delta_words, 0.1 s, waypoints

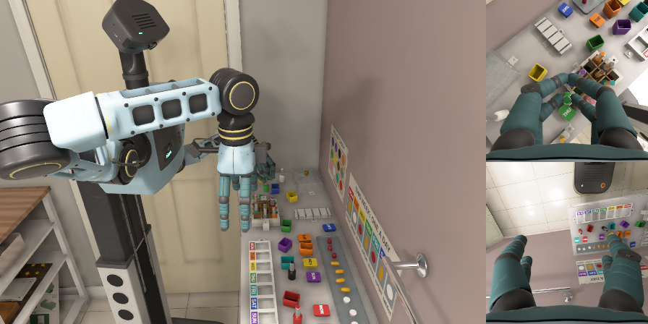R -25 375 546, 0 100 0, 15 0 99, 112, tips 19 -66 131, 19 66 131, -19 66 131, -19 -66 131. L 66 697 1187, 43 82 -38, -67 1 -74, 0, tips 18 8 130, 19 -5 131, -19 -12 131, -19 13 131. Base. Camera 831, -2 46 89, 100 5 0

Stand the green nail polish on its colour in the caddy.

R right 0 tipaway 0 L left 12 down 14 near 36 tipnear 1 cw 4t500498499i500505498m500506498r500493498 B499500500
